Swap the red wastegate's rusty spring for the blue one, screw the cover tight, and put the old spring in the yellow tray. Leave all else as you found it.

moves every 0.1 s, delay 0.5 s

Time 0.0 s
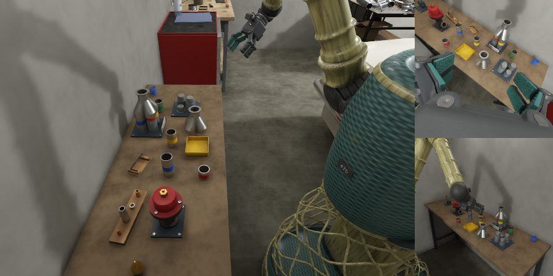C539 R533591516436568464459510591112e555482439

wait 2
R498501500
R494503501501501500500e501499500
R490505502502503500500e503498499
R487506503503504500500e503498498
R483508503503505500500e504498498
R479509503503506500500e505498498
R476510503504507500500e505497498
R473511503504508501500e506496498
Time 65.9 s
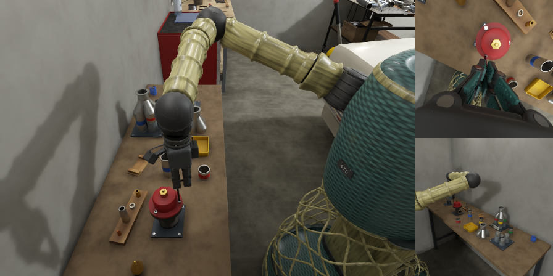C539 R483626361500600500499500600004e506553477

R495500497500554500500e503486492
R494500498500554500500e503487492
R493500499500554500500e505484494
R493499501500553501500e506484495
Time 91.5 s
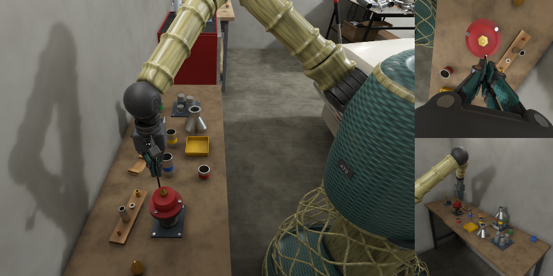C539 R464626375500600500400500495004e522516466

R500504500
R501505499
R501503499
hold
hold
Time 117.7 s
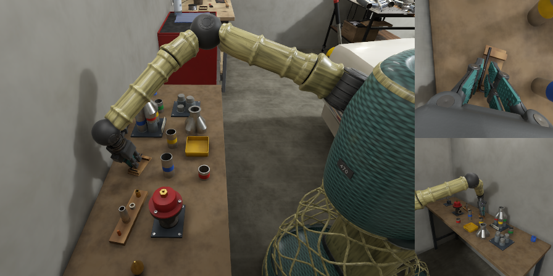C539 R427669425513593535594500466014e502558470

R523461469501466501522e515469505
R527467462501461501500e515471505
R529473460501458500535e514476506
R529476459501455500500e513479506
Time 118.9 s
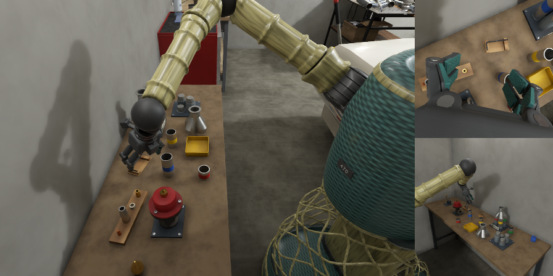C539 R450633393466592522556501583099e517531480

R522514469500474500500e492511496
R510523485499485499500e491514499
R503522496499493499500e493513501
R499513501
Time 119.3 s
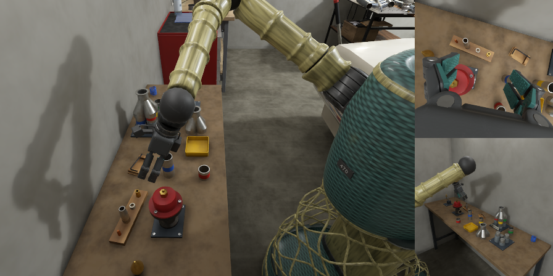C539 R463623374459591497493500600100e520530483

R499506500
R500502500500500500500
R500501500
hold
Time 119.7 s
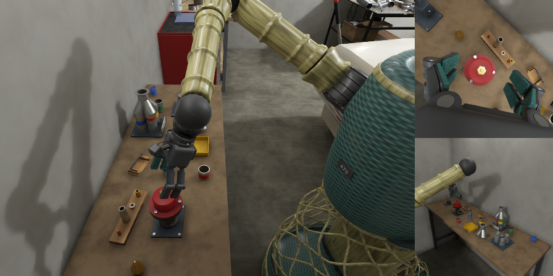C539 R471630363462591484460500592100e517534481

hold
hold
R501510499500500499489
R501521499500500499486
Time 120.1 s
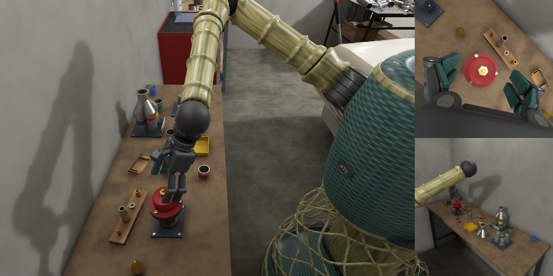C539 R471632363462591483459500591100e516535481

R500523499e492511497
R500518499
R501510500
hold
R500499499
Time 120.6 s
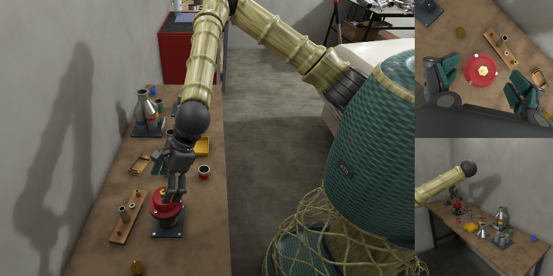C539 R471635363463591483459500591093e515536480

R500499499500500500464
hold
hold
hold
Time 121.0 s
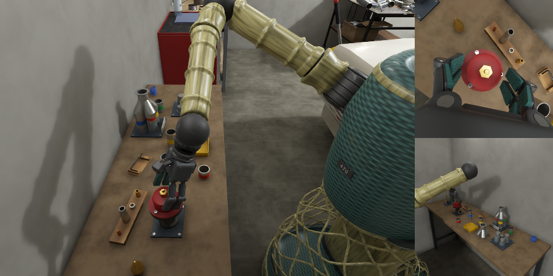C539 R471642363463591483459500591086e513539479

hold
hold
R500498500
R500497500
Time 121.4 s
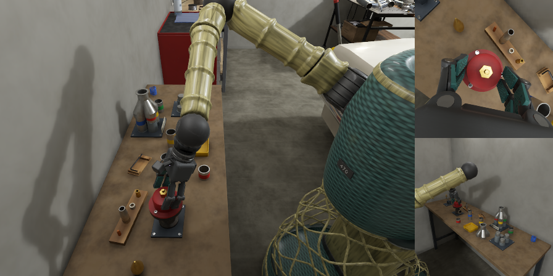C539 R471642363463591483459500591071e513539479

R500495500
R500494499
hold
R501498500
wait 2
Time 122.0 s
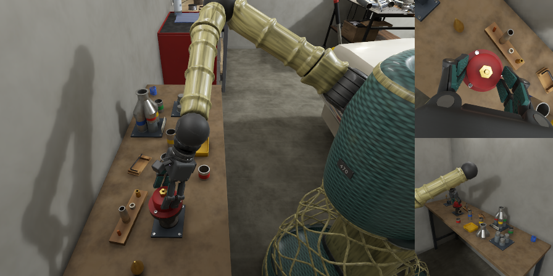C539 R470641363463591483459500591071e514538479

hold
R500493499
R500487499
R501480500e506493506
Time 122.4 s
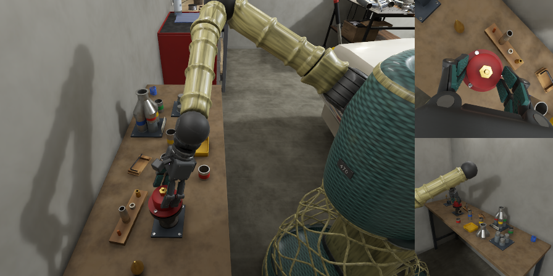C539 R471640363463591483459500591071e514538479

R501476499e506494506
R503473493500499501500
R506474484500498500500
R513483467500497500500
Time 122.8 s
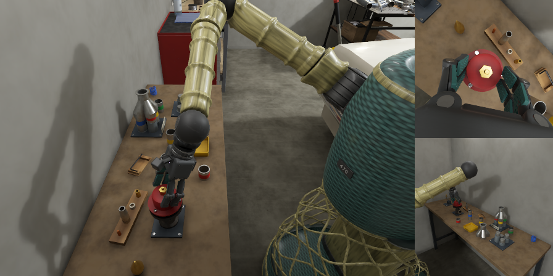C539 R470637363463591483459500591071e515536480

R519495452500495500500e489491459
R521505446500494500500e485497453
R520510447500493500500e485500453
R520517451499492500500e486505454
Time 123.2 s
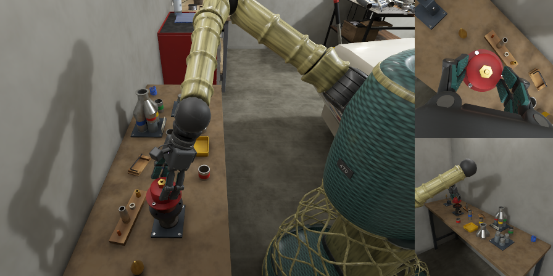C539 R472627360463591482458500591071e517532479

R519527454499492500500e485511456
R514539465499492500500e484519463
R509548476499493500500e483525471
R505552489499494500500e484529481
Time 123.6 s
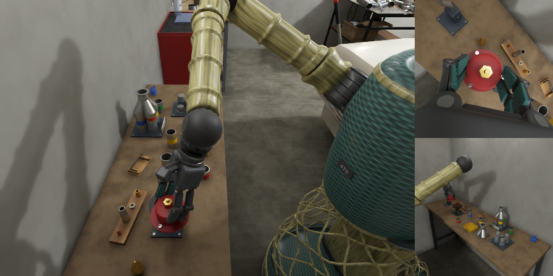C539 R480627338464591480450500587071e511529460

R502551497499495500500e486530488
R501539500e489525494
R500526501500499500500
R501513501
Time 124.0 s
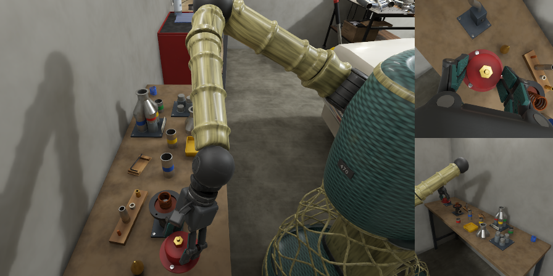C539 R486643322467591476441500581071e505536443

R501506501
hold
hold
hold
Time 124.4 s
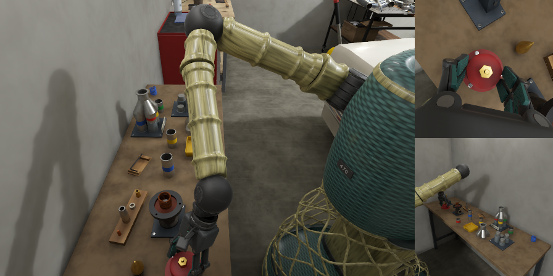C539 R486660321468591474437501578071e500546438

hold
R500504500
R500509500500499501500
R500509500
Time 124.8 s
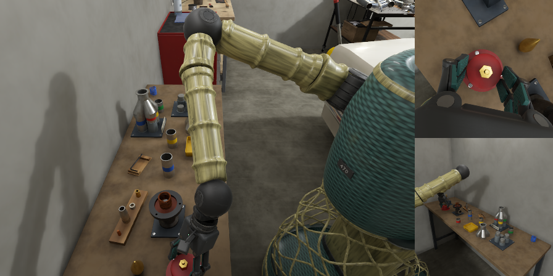C539 R486662321468591474437500578071e499547438

R501506500
R501504500
hold
hold
R501501500500500499515
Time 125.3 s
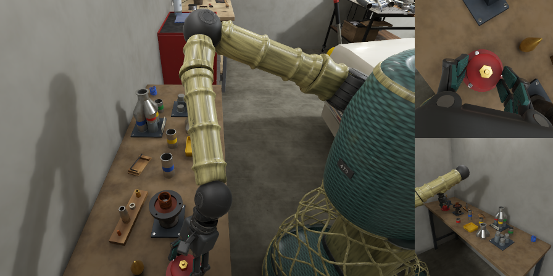C539 R486665321468591474436500577071e499549437

R501498500500500499523e500501502
R500490499e501498505
R500481500500501500500
R500471500
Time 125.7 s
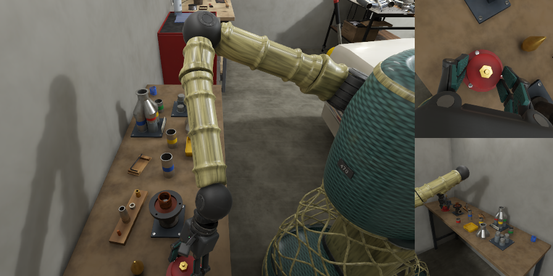C539 R486666321467591473436500577071e499549437

R499463502500502500495e510478509
R495456510500504500500e512476519
R490454521500506500485e515475528
R484459533501508500500e515479536
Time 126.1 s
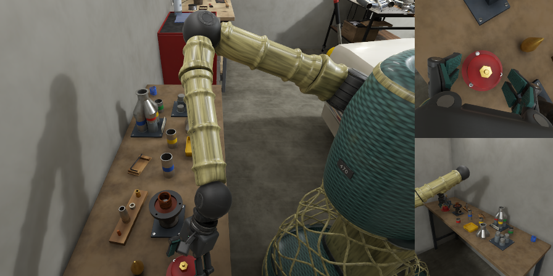C539 R486663321468591473436501577094e499549438

R479467541501509500488e515486543
R476475546500509500500e515491545
R475479549500508500500e516493546
R476482550501508500500e515497544
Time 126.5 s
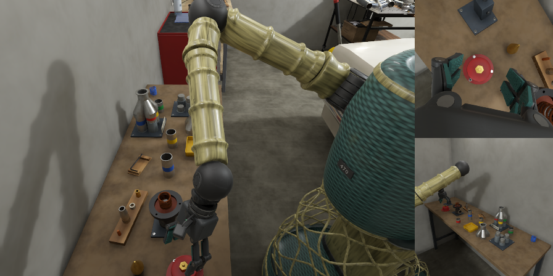C539 R484644325466591475441500581078e505537446

R477487547501507500500e514502541
R483499533
R490510519500502500500
R496511507
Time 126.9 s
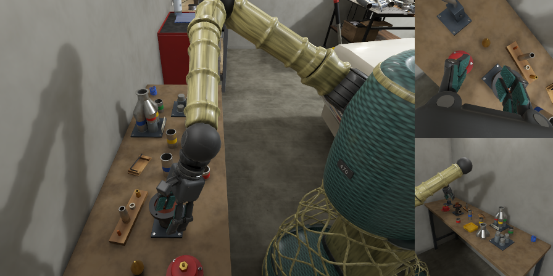C539 R475631345464591479452501588067e512532466

R499506502501501500500
R500502501
hold
hold
